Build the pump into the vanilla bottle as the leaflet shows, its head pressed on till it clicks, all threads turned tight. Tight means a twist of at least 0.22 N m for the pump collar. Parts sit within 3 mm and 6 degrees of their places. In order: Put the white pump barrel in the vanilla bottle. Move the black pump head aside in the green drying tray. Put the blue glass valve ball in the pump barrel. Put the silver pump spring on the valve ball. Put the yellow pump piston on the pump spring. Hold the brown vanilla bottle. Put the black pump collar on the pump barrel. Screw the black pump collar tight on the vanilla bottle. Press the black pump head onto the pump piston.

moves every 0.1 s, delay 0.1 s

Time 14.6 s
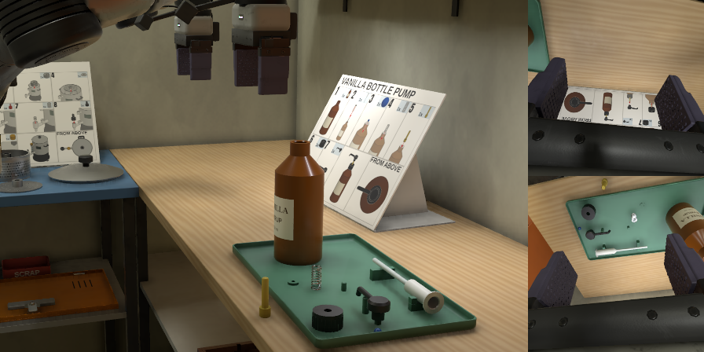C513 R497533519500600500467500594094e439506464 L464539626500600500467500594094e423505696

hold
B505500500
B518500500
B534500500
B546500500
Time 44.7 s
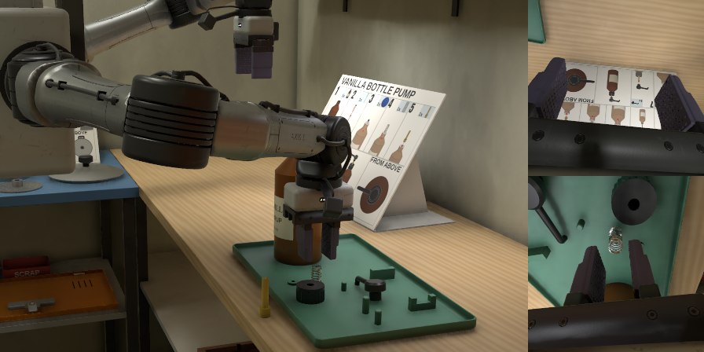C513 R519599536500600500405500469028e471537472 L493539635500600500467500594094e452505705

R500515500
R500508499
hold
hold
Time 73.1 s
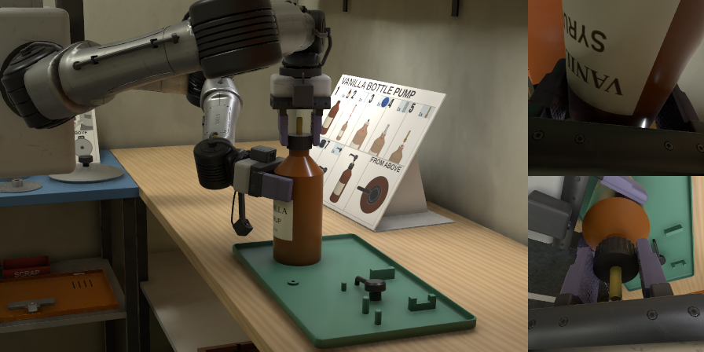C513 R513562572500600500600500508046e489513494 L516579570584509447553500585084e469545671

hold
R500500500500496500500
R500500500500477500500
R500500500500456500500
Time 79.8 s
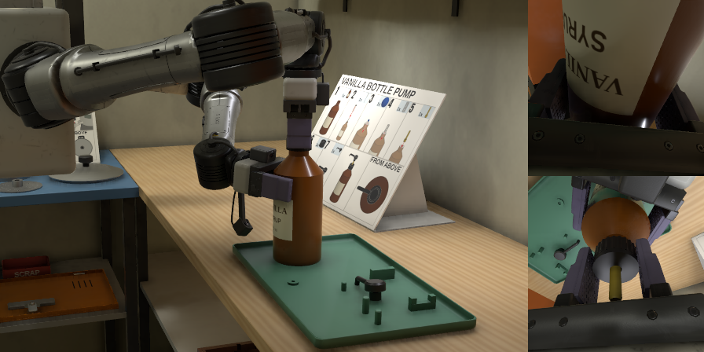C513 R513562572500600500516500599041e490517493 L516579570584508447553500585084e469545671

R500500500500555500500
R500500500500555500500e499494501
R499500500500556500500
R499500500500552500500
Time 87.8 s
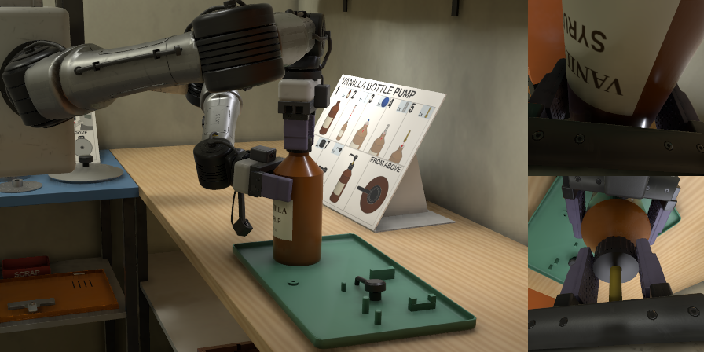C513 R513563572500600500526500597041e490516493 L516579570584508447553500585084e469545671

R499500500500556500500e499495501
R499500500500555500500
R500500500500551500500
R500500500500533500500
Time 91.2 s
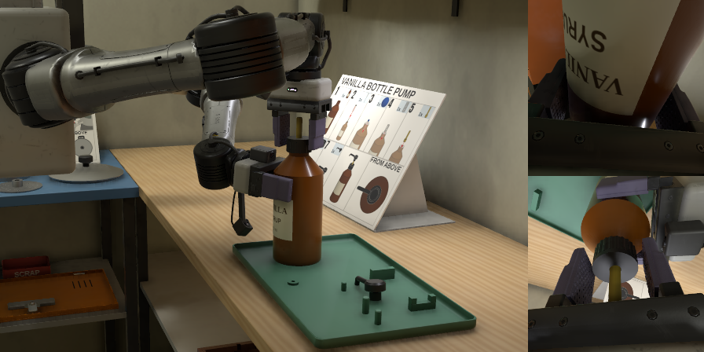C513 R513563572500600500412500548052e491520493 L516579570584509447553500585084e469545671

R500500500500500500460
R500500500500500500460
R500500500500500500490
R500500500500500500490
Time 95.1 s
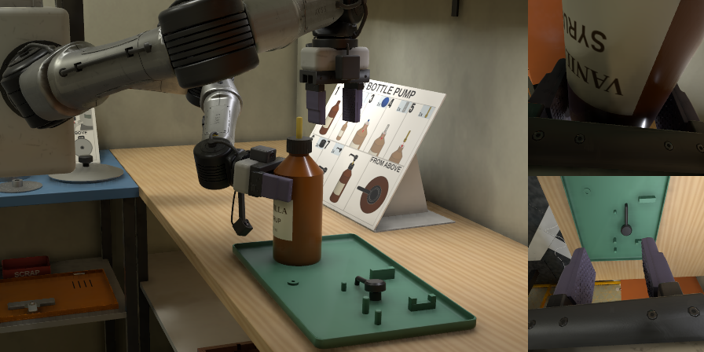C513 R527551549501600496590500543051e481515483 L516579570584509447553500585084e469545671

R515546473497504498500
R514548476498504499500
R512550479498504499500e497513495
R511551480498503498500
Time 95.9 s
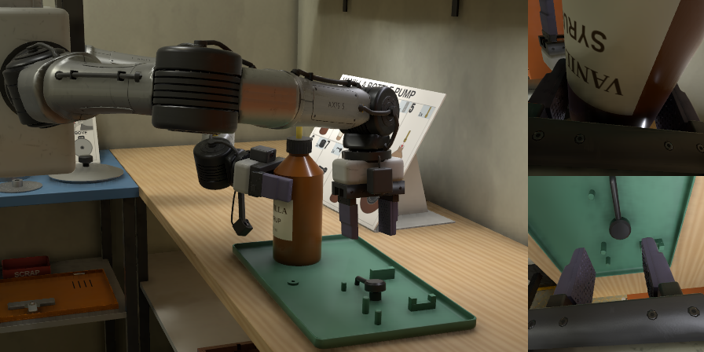C513 R538590529504599489595500532051e479529478 L516579570584509447553500585084e469545671

R503512496
R501506497500501500500
R501502499
hold
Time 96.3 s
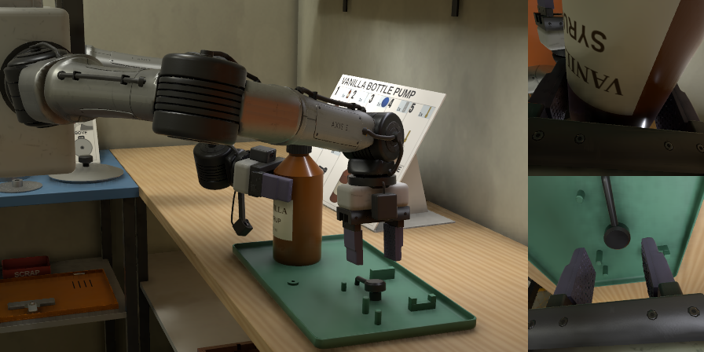C513 R539597526504599488595500531051e479531478 L516579570584509447553500585084e469545671

hold
hold
R500511499499500500495
R501522497498500500500
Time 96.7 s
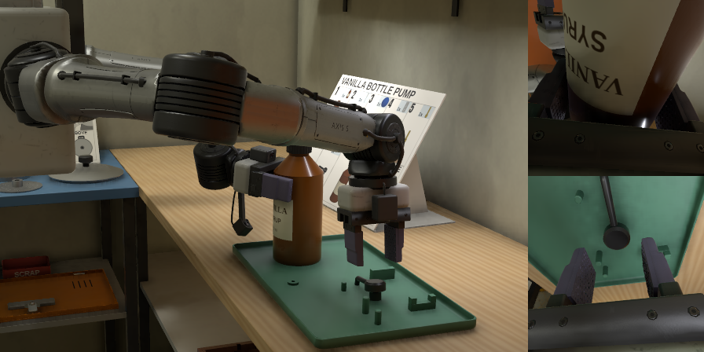C513 R540597526504599488595500531051e479531478 L516579570584509447553500585084e469545671

R501526497e505503505
R501521498 Le501496497
R501513498
R500508498
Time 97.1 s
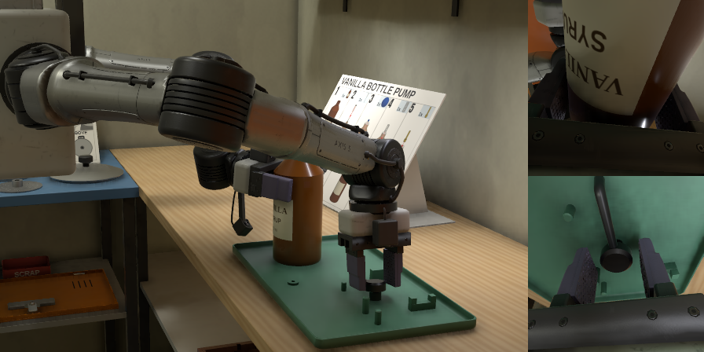C513 R540607525504599486595501531046e481533480 L516579570584509447553500585084e470545670

hold
R500501500
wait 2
R500500500500500500460
R500500500500500500460
R500500500500500500460
hold
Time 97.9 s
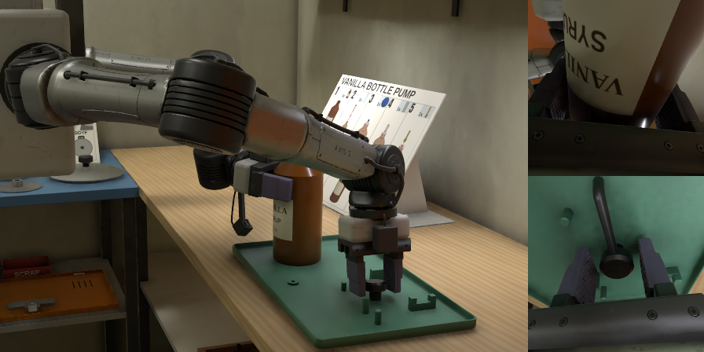C513 R540609525504599487595500531046e481534480 L516579570584509447553500585084e470544670

R500500500500500500460
R500500500500500500466
hold
hold
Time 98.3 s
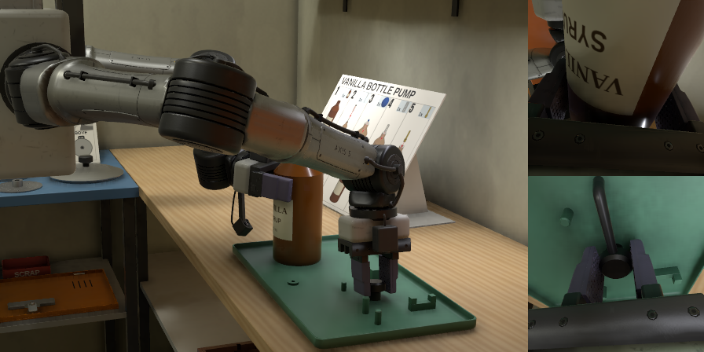C513 R540609525504599487595500531031e481534480 L516579570584509447553500585084e470544670

R499492501
R498477503
R496461506501500500500
R494451510
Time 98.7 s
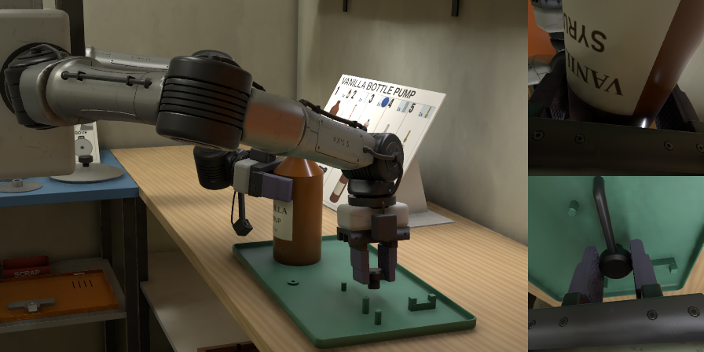C513 R539602526504599487595500531031e481533479 L516579570584509447553500585084e470544670

R493447513502500501500
R492445515502500501500e497483499
R492446516503501501500e499482501
R492446516e500481503
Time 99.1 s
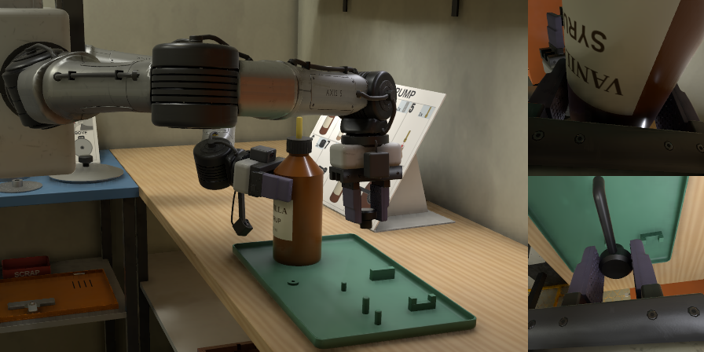C513 R536579531504599490595500531031e478527478 L516579570584509447553500585084e470544670

R490447518502500501500
R489447520502500501500
R487450524502500501500
R484454529503500501500
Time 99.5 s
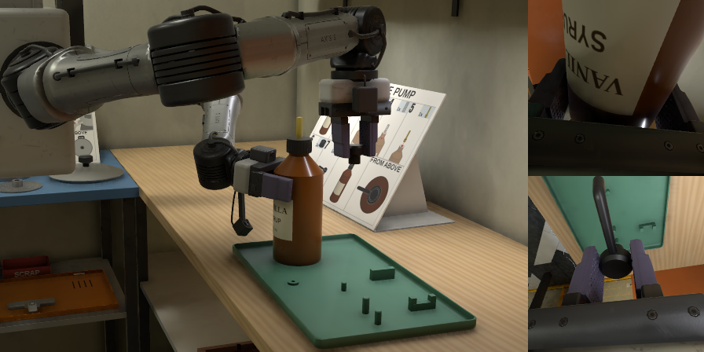C513 R532557539503600493595499530031e478520479 L516579570584509447553500585084e470544670

R480461535503500501500
R477470541e511479518
R476480545502501501500e512479521
R474490547503501501500
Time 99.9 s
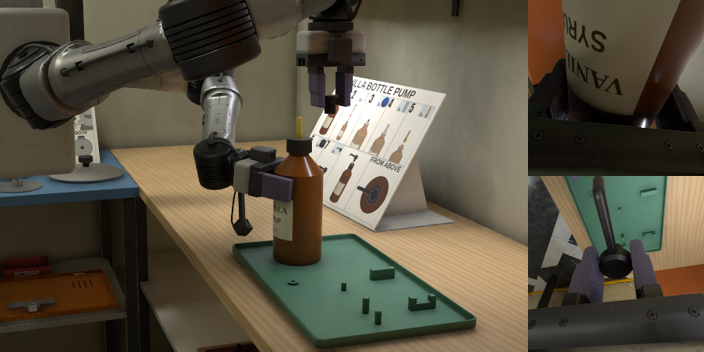C513 R523542555502600496595499530031e482512485 L516579570584509447553500585084e470544670

R477498540
R483502530502500501500
R490504518
R495503509
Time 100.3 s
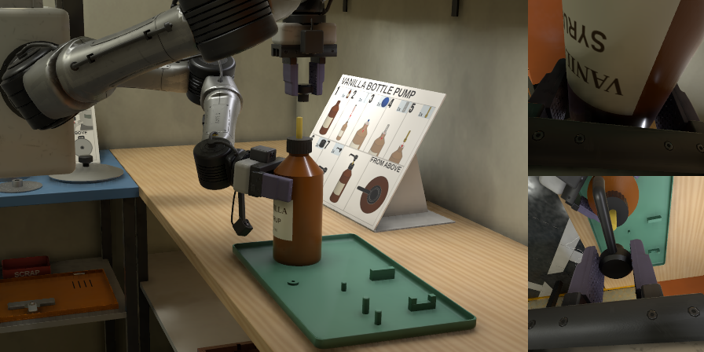C513 R514541570501600499596500529031e487506494 L516579570584509447553500585084e470544670

R498501504
hold
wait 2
R500501500
R500503500
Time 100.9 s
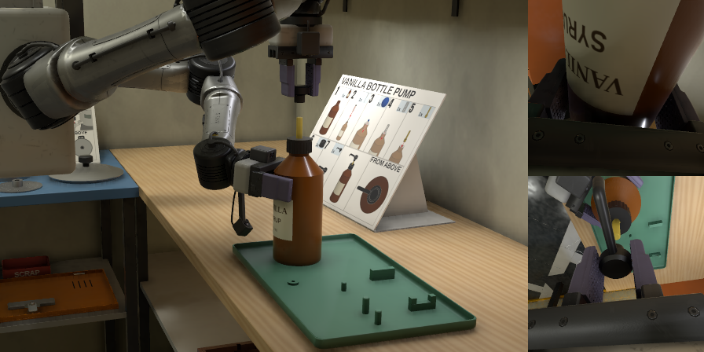C513 R513541572501600499596500529031e488506495 L516579570584509447553500585084e470544670

R500505500501499500500
R500505500
R500505500501499500500
R500506500
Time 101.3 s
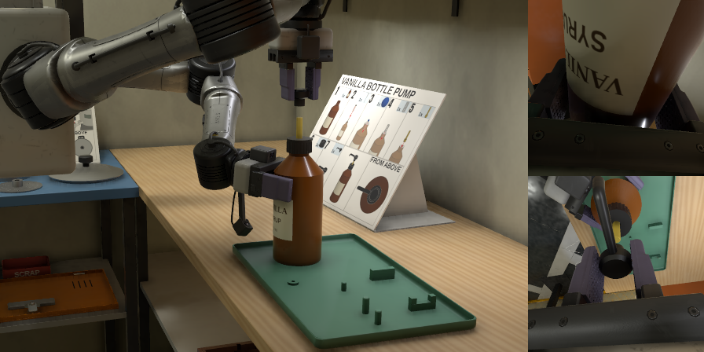C513 R513543572500600500595500530031e488507495 L516579570584509447553500585084e470544670

R500506500
R500506500
R500505500
R500505500
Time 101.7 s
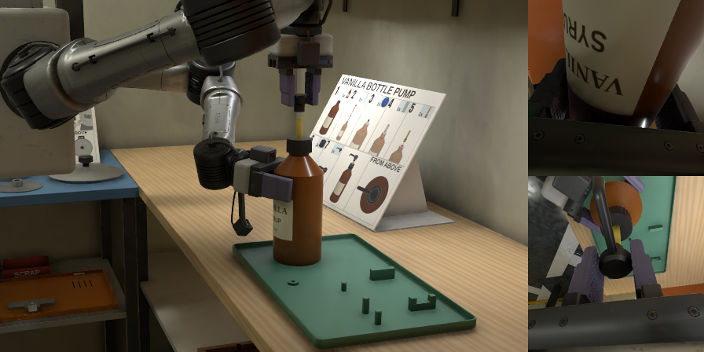C513 R513545572500600500595499530031e488508494 L516579570584509447553500585084e470544670

R500506500
R500506500
R500505501
R500505501
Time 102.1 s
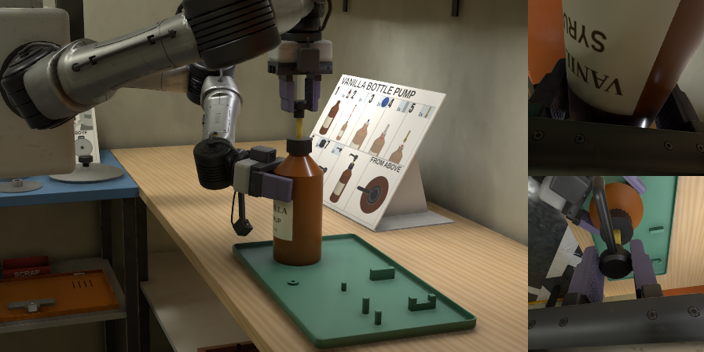C513 R513548572500600500595499530031e488509494 L516579570584509447553500585084e470544670

R500506501
R500506500
R500506500
R500506500
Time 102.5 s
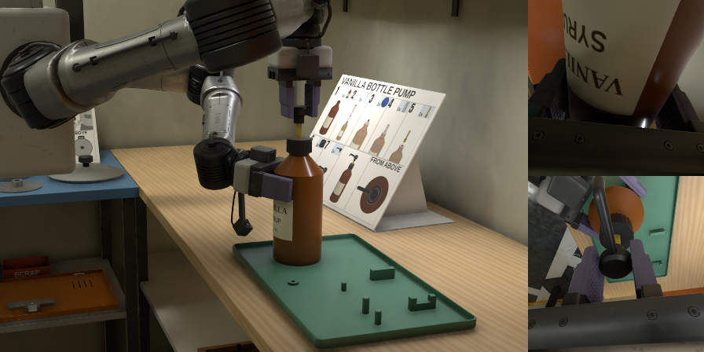C513 R513550572500600500595499530031e489510494 L516579570584509447553500585084e470544670

R500507501e500499500
R499508501
R499508501
R499500500 L499500500
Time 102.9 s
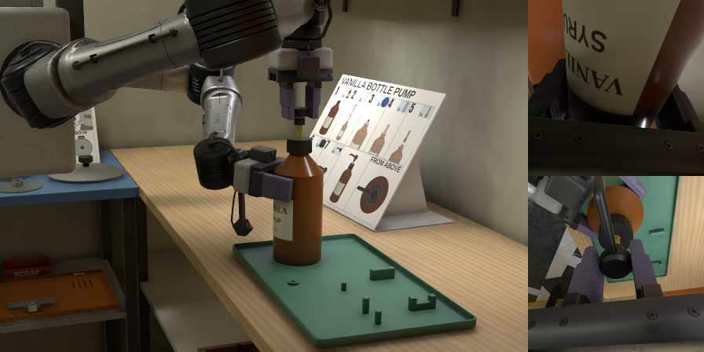C513 R513550572501600500595499530031e488509494 L516579570584509447553500585084e470544670

hold
hold
hold
hold
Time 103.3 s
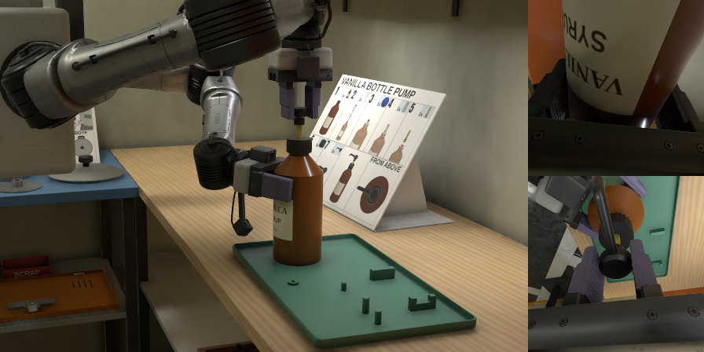C513 R513550572501600500595499530031e488510494 L516579570584509447553500585084e470544670

hold
R500501501501500500525 L500500500500500500510
hold
hold
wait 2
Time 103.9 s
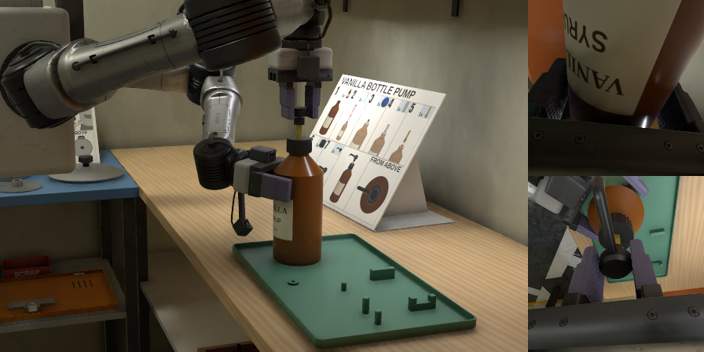C513 R513550572500600500595499530031e488510494 L516579570584508447553500585093e470544670

hold
hold
hold
L500500500
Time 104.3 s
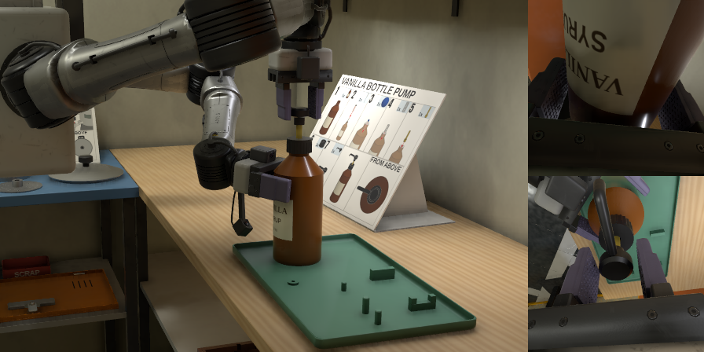C513 R513551572500600501595499530042e488510494 L516579570584508447553500585094e470544670

hold
R500499500
R500492500 L491500506
R500482500 L479500514
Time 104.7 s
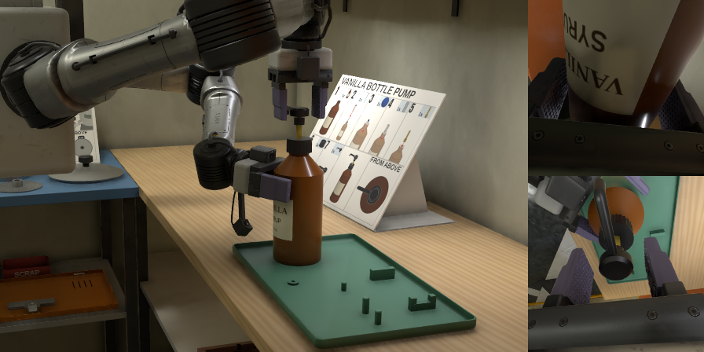C513 R513550572500600501595499530056e488510494 L516579570584508447553500585094e470544670

R500474501 L468501521e497498519
R499471500 L463501524e496499521
R500475500 L468500521e496500519
R500484500 L478500514e497501513
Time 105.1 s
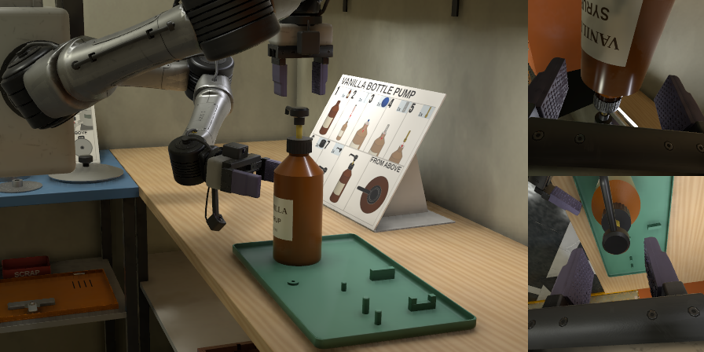C513 R513539572500600501595499530056e487506495 L502579579584509447553500585094e468544678

R500491500 L488500508
R500495500 L494500505
L497500502
R500499500
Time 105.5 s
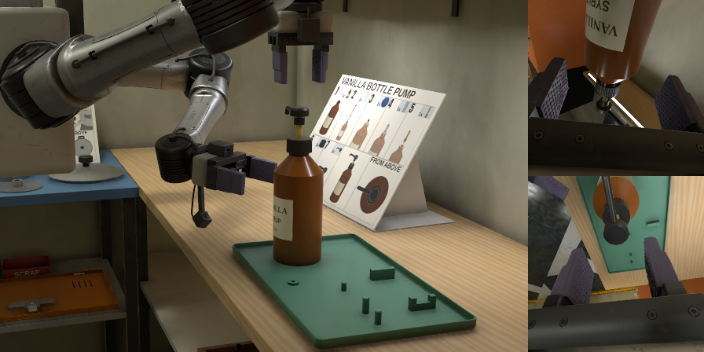C513 R513536572500600501595499530056e487504495 L497579582584508447553500585094e467544682

hold
hold
hold
hold
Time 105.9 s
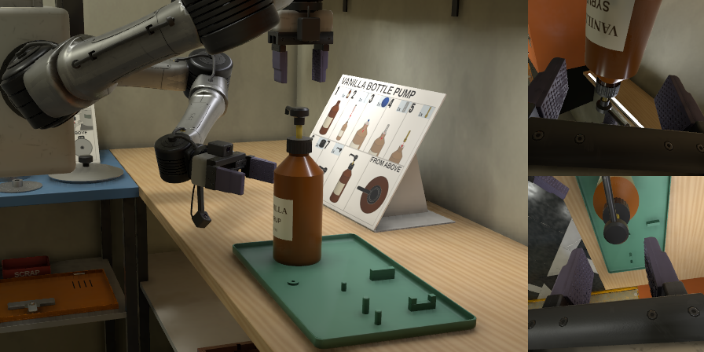C513 R513535572500600501595499530056e487504495 L497579582584508447553500585094e467544682

hold
hold
hold
hold
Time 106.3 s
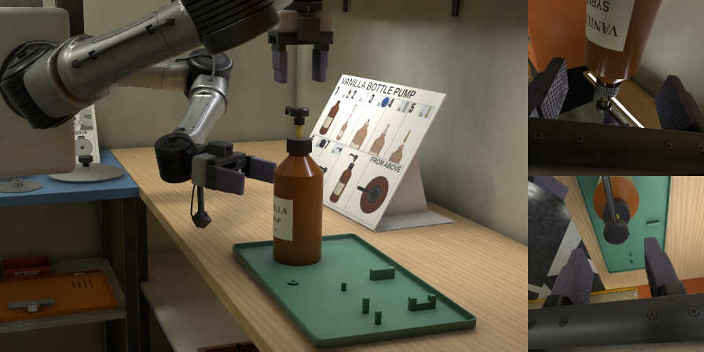C513 R513535572500600501595499530056e487504495 L497579582584508447553500585094e467544682

done
